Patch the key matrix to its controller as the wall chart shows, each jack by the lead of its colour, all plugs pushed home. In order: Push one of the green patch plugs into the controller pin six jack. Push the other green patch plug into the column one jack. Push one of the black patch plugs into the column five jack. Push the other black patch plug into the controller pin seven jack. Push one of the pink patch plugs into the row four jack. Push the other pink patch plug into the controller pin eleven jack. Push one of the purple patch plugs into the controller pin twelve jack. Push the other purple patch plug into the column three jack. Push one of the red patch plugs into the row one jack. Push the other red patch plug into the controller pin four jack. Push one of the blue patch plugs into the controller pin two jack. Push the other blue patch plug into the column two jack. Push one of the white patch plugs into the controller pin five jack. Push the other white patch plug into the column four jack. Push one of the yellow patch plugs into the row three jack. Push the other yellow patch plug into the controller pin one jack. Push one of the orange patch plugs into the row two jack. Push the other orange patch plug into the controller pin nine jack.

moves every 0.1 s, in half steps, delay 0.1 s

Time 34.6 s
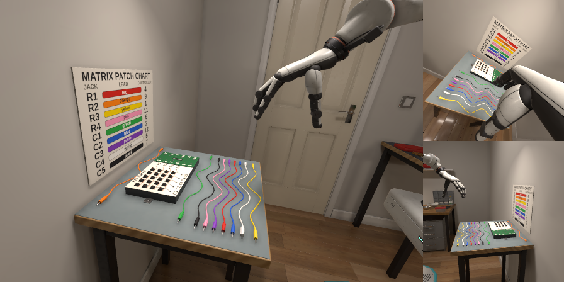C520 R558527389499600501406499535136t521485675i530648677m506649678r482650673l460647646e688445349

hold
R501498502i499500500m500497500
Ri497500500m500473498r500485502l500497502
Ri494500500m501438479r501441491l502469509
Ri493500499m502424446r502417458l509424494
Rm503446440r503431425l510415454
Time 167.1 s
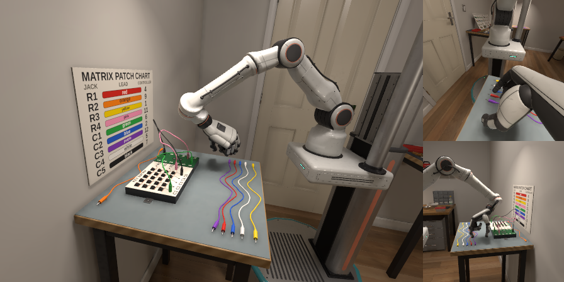C520 R525591463511586550598499480046t521520677i521613678m509562605r486557594l470555584e569481448

R503526498
R502508499
hold
R501498502
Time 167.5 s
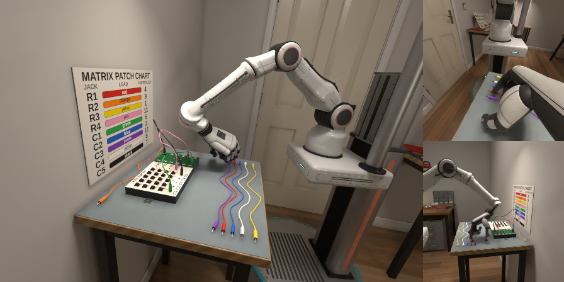C520 R525593463510586549598500480046t521520677i521613678m509562605r486557594l470555584e568482448

hold
hold
hold
R499502503500498500500
R497506504
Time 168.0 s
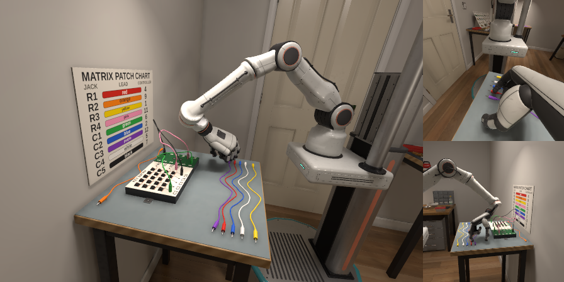C520 R524594463510587549598500481046t521520677i521613678m509562605r486557594l470555584e568482448

R495512503500498500500
R495516503
R490516503
R482510505
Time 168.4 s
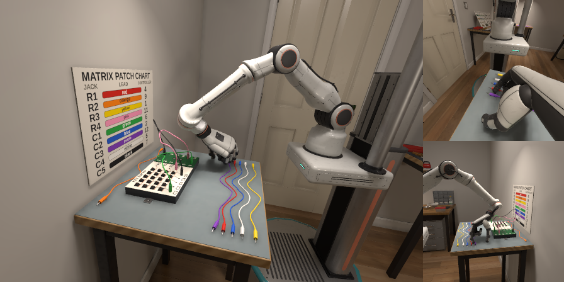C520 R523597463510586549598499481046t521520677i521613678m509562605r486557594l470555584e566485447

R474502507
R470502508
R470502508t500499500i500498500
R473500506
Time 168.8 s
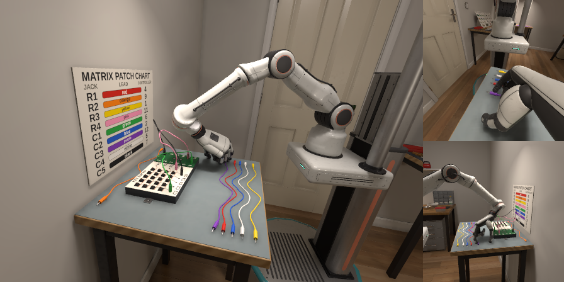C520 R515597464510587549598499481046t522521677i521614678m509562605r486557594l470555584e563490448

R485496506499498503500
R501490502t499499500i500497500
R522486499501494502500
R537488497500488500500i500499500
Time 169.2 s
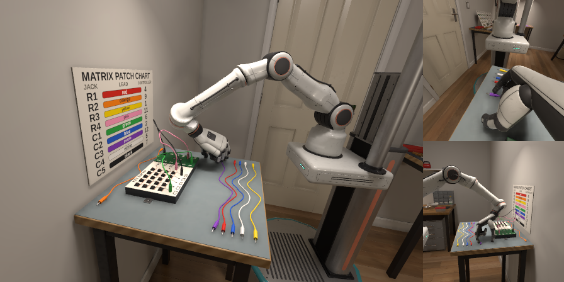C520 R516596465508587549599500484045t521520677i521612678m509562605r486557594l470555584e564489448

R539492496500490500500i500501500
R529496495500492500500
R515498498
hold
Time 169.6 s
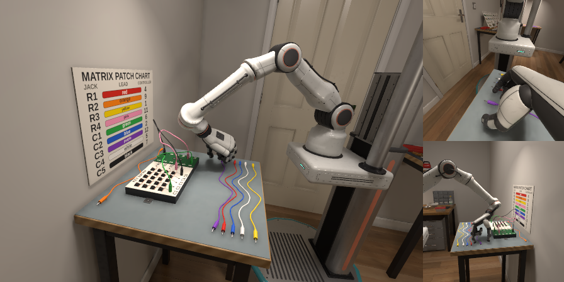C520 R522595464505587550600500490046t521520677i521612678m509562605r486557594l470555584e568483446

hold
hold
R503504501t501501499i500498495
R505508502500498500500t501506492i501492485
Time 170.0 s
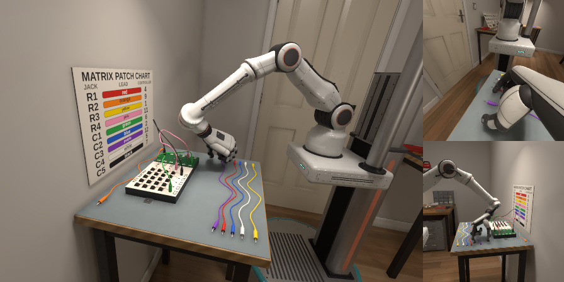C520 R522596464505587550600500490044t521521676i521610675m509562605r486557594l470555584e568483446

R505512502500496500500t502511483i502489480
R505514502500494500500t501508484i502490485
R507516501498494501500t500502491i502490493
R507516501498496501500t500505493i501491499
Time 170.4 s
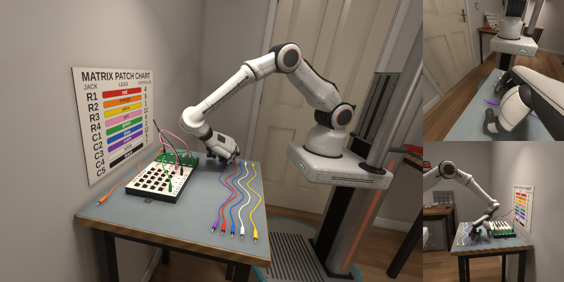C520 R523599464503587550600500494028t523530659i524597657m509562605r486557594l470555584e567484445

R504516500500498500500t501510495
R503516501500498500500t501510496i500495500
R501512502t501507499i500495500
R501508502
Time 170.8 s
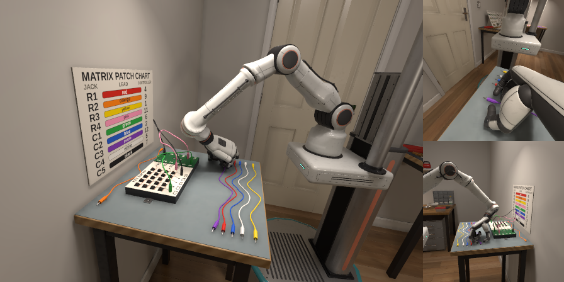C520 R523603464503587550600500495014t524541654i525589657m509562605r486557594l470555584e566485445

Ri500498500
R503500501t500501500
Rt500502500
Rt500504500
Rt501508497i502491496m500500498r500500498l500500499
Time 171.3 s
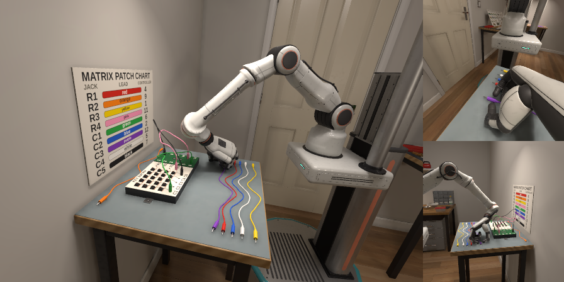C520 R523603464503587550600500495009t524544654i525587657m509562605r486557594l470555584e566485445

Rt502516493i503483492m500500495r500500496l500500496
Rt502519492i504480490r500500496l501501496
Rt502517493i503484492m500500495r500500496l501501496
Rt501514494i502488494m500500496r500500496l501501496
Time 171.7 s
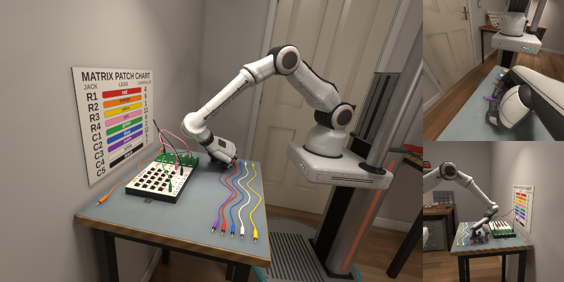C520 R523603464503587550600500495000t526552653i527578654m509562599r486557589l470556579e566485445

Rt501511495i501490496m500500496r500501496
Rt500507497i500493498m500500496r500501496l500501497
R501496502i501493497m500500496r500501496l500501497
R501490502m500500496r500501496l500501497
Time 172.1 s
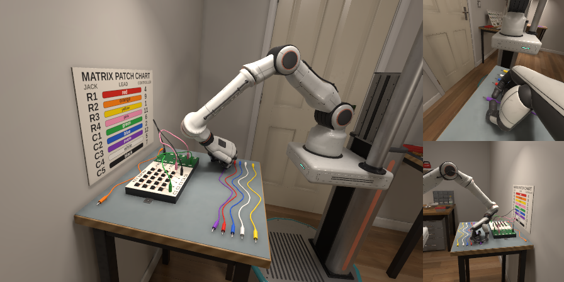C520 R523603464503587550600500495000t525552653i526578655m509562593r486558583l470558575e566485445

R501478502t501510496i502490496m500500496r500501496l500501497
R503470501
R503468501m500502498r499502498l500501498
R501474502
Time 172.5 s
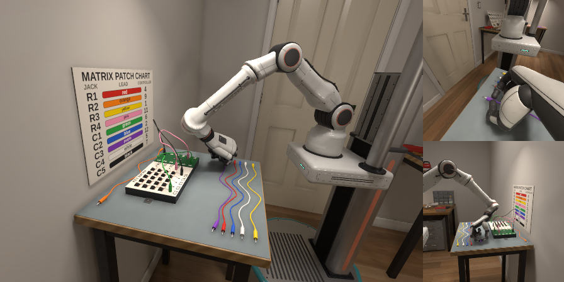C520 R523598464502587550600500495000t525552654i527577656m509562590r486559580l469559573e568482445

R501484502
hold
hold
hold
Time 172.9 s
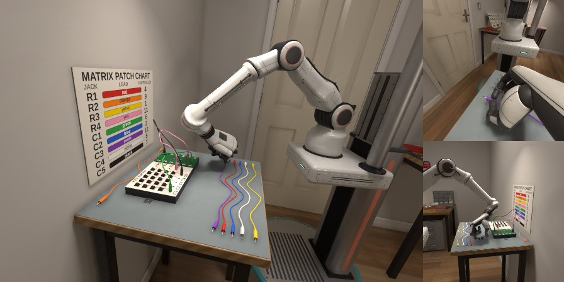C520 R523596464503587550600500495000t525552654i527577656m509564589r486560580l469559572e569481446

hold
R497488499496504500500
R492474498489508501500
R485458497480512502500t501511495i502489494r500501499
R480444497474518503500t501510495i502490494m500500499
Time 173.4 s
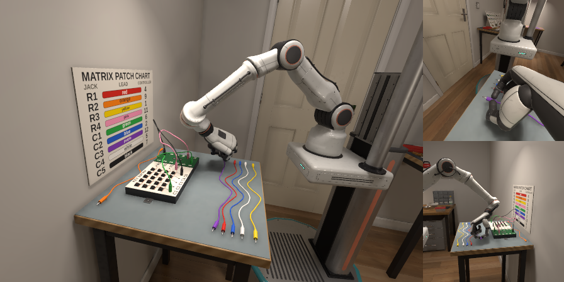C520 R522592463504589545600500491000t525552654i527577656m509564589r486560580l469559572e570479448

R472432495466524505500t501512494i502488493
R469426494460528506500t501515493i502485491
R469428494459530509500t502517491i503483489
R469434494460530511500t503519490i504481488
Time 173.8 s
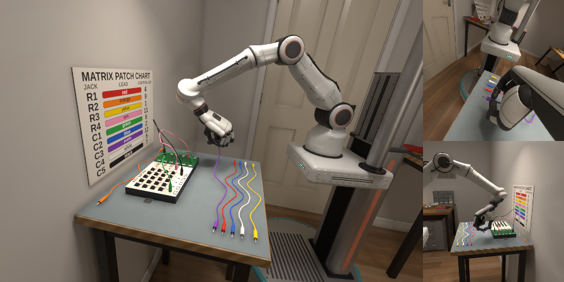C520 R515576459505599515596500470000t525552654i526577656m509564589r486561579l469559572e573474458

R468440492459530513500t503522488i505479486
R470446492460530515500t503523487i505478485
R473452492461530517500
R473458492462530521500
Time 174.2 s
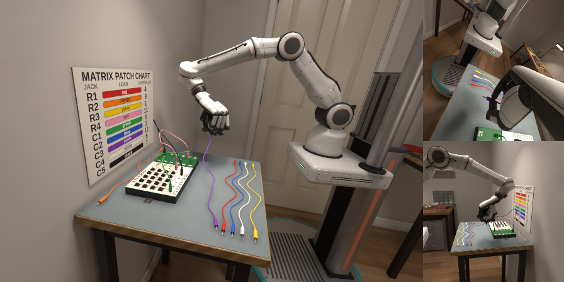C520 R508565456496599489588499453000t525553654i526577656m509564589r486561579l469559572e578470467

R473464492463530523500
R475468491465530524500
R475472491466530526500
R475478489468530529500
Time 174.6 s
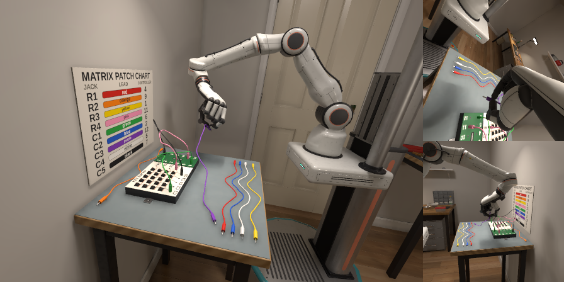C520 R500557452471589465574498432000t525553654i526577656m509564589r486561579l469559572e586464472

R475486489469530531500
R477490488472532532500
R477498488473532533500
R477504488476530534500
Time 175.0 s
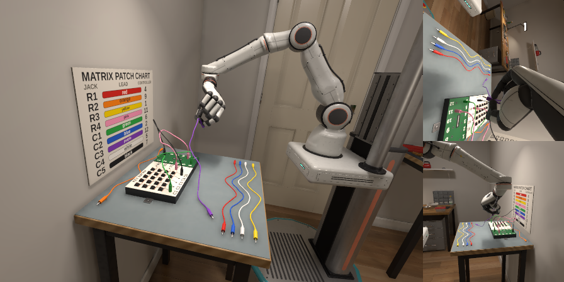C520 R492554449442570458556497417000t525553654i526577656m509564589r486561579l469559572e594458474

R480514488481526531500
R485524490486522528500
R492536493489518522500
R495546496493512513500
